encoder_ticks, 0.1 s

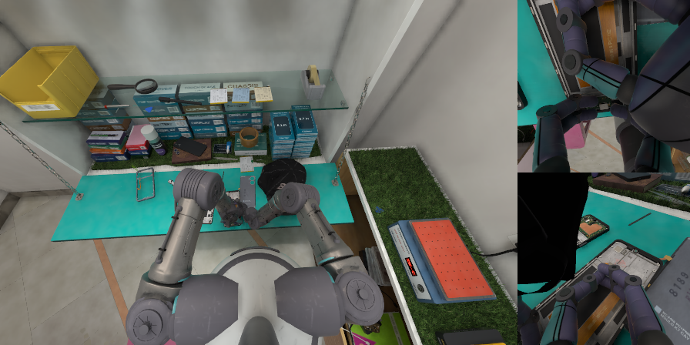R joints 84 -10 31 85 160 -45 -125, 357 97 767, 58 65 -49, 74 -67 0, 0, tips 0 -4 94, 8 -1 96, -8 -1 95. L joints 112 -15 10 108 135 6 -40, 277 90 759, 0 0 -100, -22 -98 0, 11, tips 0 12 84, 8 -11 85, -8 -11 85. Torso joints 304. Camera 48 -4 1528, 52 -3 -86, -6 -100 0
3009,1938,2395,3018,3873,1532,626,0,0,-4,94,8,-1,96,-8,-1,95,3325,1876,2166,3272,3590,2111,1591,11,0,12,84,8,-11,85,-8,-11,85,304

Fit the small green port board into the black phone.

3006,1937,2394,3013,3872,1534,627,0,0,-3,94,8,-2,96,-8,0,96,3320,1872,2163,3270,3589,2106,1593,11,0,12,84,8,-11,84,-8,-11,85,304
